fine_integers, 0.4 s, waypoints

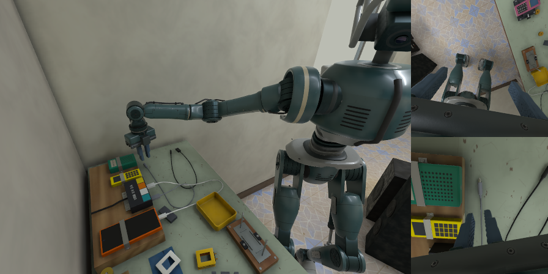R 86 -770 863, 0 1 -100, -83 56 1, 19. L 353 -4 1187, 0 0 -100, 0 -100 0, 110. Base. Camera 686 -413 1343, -85 -13 -51, -16 99 0
8637,-76999,86322,14711,-27745,-119,1873,35253,-420,118687,31409,4,-2,11000,0,0,0

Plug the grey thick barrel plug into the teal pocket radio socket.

5893,-78850,84722,12268,-28778,2,1873,35266,-425,118775,31421,7,-10,11000,13,31,-5
